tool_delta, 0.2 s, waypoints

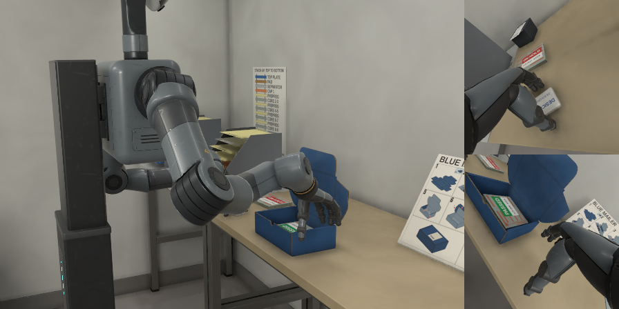R 212 430 1253, 7 100 7, 66 -9 75, 96, tips 17 -16 120, 29 109 122, 6 110 123, -18 110 119. L 4 529 1764, 0 100 1, -70 1 -71, 77, tips 16 0 124, 28 -92 125, 6 -95 124, -17 -94 121. Base. Camera 1344, 0 18 98, 100 2 0

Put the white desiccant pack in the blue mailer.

R500501500500500500500t500500500i500499501m500499500 L500501506499500500470t501475499i499513500m500509500r500501500 B500500500
